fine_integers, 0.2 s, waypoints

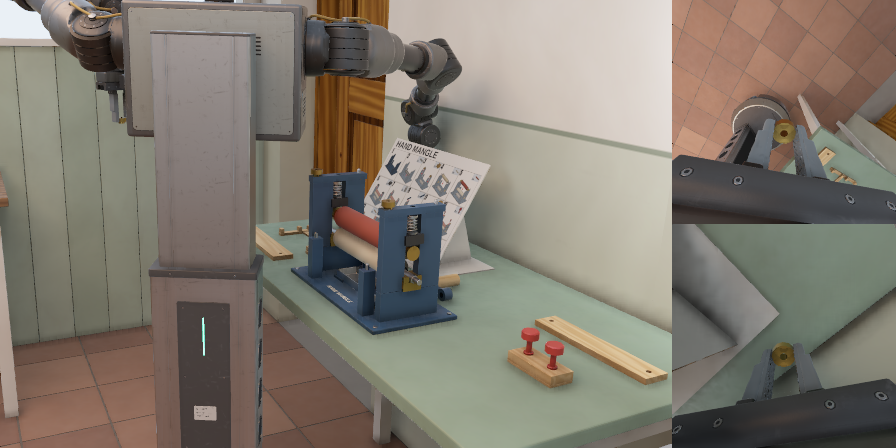R 571 -489 66, 0 0 -100, 100 -3 0, 24. L 417 330 318, 0 0 -100, 76 -65 0, 24. Base. Camera -1511 -278 582, 96 1 -27, 2 -100 3
57112,-48874,6558,22560,21862,106,2427,41713,33031,31805,-28546,-13103,-9,2428,0,0,0

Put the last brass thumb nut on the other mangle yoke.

58293,-47770,10614,22574,21895,70,1263,41711,33072,31808,-28552,-13106,-9,1283,-10,0,4
